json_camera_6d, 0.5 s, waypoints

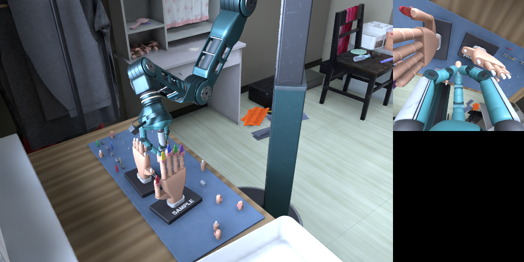R -116 56 1071, 4 85 53, -45 -46 76, 2, tips 0 -10 153, 8 5 153, -8 5 153. Base. Camera 783, -4 -85 -53
{"arm": {"position": [-0.116, 0.056, 1.071], "rotation": [-0.892, 0.270, -0.362, -0.450, -0.461, 0.765], "gripper": 0.002, "thumb": [0.000, -0.010, 0.153], "index": [0.008, 0.005, 0.153], "middle": [-0.008, 0.005, 0.153]}, "base": [0.000, 0.000, 0.000]}

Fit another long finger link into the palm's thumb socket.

{"arm": {"position": [-0.146, 0.073, 1.069], "rotation": [-0.908, 0.253, -0.334, -0.417, -0.468, 0.779], "gripper": 0.000, "thumb": [0.000, -0.003, 0.150], "index": [0.000, 0.000, 0.149], "middle": [0.000, -0.002, 0.148]}, "base": [0.000, 0.000, 0.000]}
